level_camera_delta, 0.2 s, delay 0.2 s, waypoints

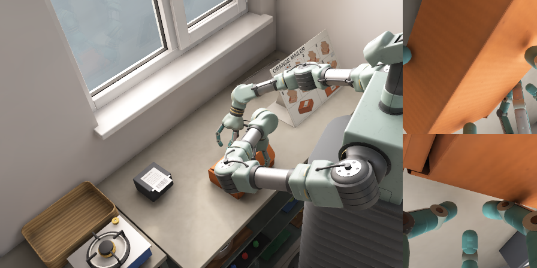R -47 1234 1170, -35 86 -36, -61 -50 -62, 31, tips 0 -24 147, 21 12 147, -20 11 146. L 52 1171 1045, -21 95 21, -95 -15 -28, 124, tips 0 69 147, 63 -36 146, -60 -34 147. Base. Camera 1291, -9 70 71, 99 13 0

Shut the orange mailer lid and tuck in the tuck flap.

R500500500500500499501t500500500i501500500m500500500 L477498522486500486487t500500500i496503502m499499500 B500500499
